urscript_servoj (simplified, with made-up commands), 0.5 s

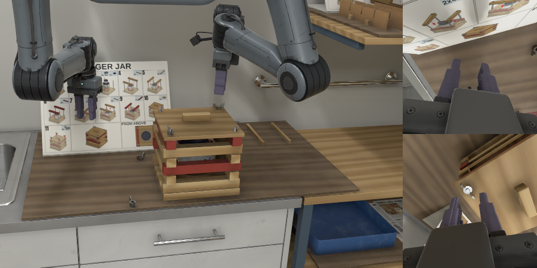R joints -18 20 -22 132 39 -110 97, 287 -217 263, 1 4 -100, -96 27 0, 30. L joints -6 1 -11 100 5 -94 -14, 389 182 147, 0 0 -100, -35 -94 0, 30. Torso joints 772. Base. Camera -1067 40 680, 91 -14 -38, -14 -99 4
right: servoj([-0.3072, 0.3449, -0.3831, 2.2998, 0.6745, -1.9275, 1.6872])
right: rq_move(173)
left: servoj([-0.1107, 0.0253, -0.2005, 1.7445, 0.0791, -1.6330, -0.2387])
left: rq_move(173)
set_torso([0.772])
set_base([0.000, 0.000, 0.0000])

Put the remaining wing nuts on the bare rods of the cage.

left: servoj([-0.1126, 0.0287, -0.2057, 1.7464, 0.0795, -1.6302, -0.2363])
set_base([-0.006, 0.005, -0.0357])
